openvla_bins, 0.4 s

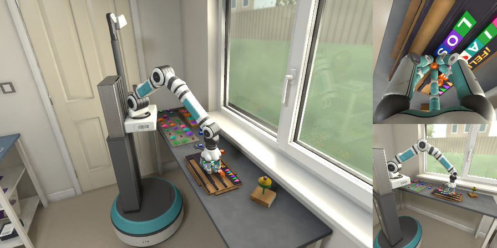R 136 253 1171, 4 88 48, 100 -5 1, 20, tips 0 -19 147, 16 -5 146, 10 14 146, -12 14 147, -18 -7 147. Base. Camera 776, -6 -90 -42

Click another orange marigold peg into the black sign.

127 118 127 116 130 125 46 128 125 128 131 127 129 130 131 128 126 131 128 125 127 128 128 128 128
